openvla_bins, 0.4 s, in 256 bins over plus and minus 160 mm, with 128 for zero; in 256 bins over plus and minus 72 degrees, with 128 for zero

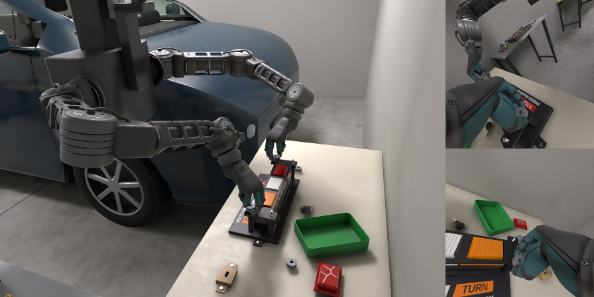R 78 161 903, 7 89 45, 63 31 -71, 18, tips 14 29 125, 24 62 125, 6 63 126, -10 43 56. L 188 26 1147, 5 89 45, 74 -34 58, 18, tips 15 -29 125, 24 -62 125, 6 -63 126, -10 -43 56. Base. Camera 1517, -6 -89 -45

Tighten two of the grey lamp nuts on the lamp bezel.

128 128 129 133 189 159 10 128 128 128 128 128 128 128 128 128 128 128 128 128 128 128 131 189 159 10 128 128 128 128 128 128 128 128 128 128 128 128 128 128 128
